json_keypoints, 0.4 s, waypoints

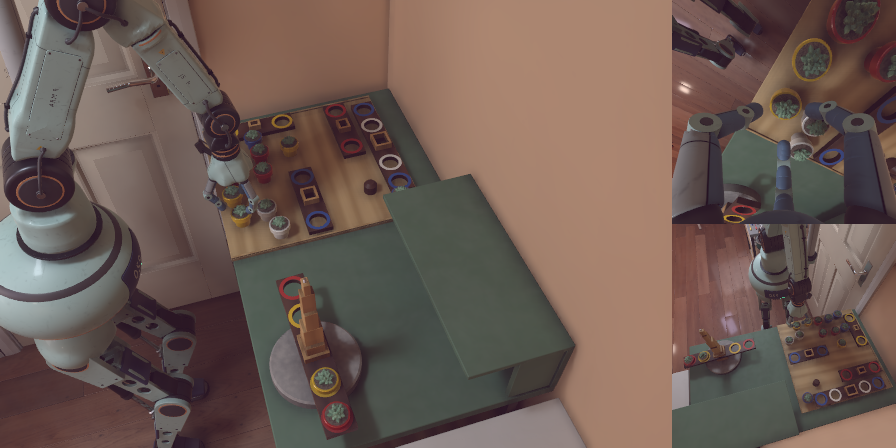R 316 88 88, 0 0 -100, 97 25 0, 55, tips 0 -35 146, 31 18 147, -31 18 146. Base. Camera 473 -899 1130, 4 65 -76, 99 -11 -4
{"arm": {"points": [315.4, 87.6, 208.3, 279.5, 78.4, 88.1, 352.2, 96.9, 88.4], "thumb": [0.0, -35.4, 146.1], "index": [30.7, 18.0, 146.5], "middle": [-30.9, 17.7, 146.4]}, "base": [0.0, 0.0, 0.000]}

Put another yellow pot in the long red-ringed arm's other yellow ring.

{"arm": {"points": [315.5, 92.2, 187.9, 279.6, 83.2, 67.8, 352.4, 101.7, 68.1], "thumb": [0.0, -35.6, 146.2], "index": [30.8, 18.2, 146.6], "middle": [-30.9, 17.1, 146.6]}}
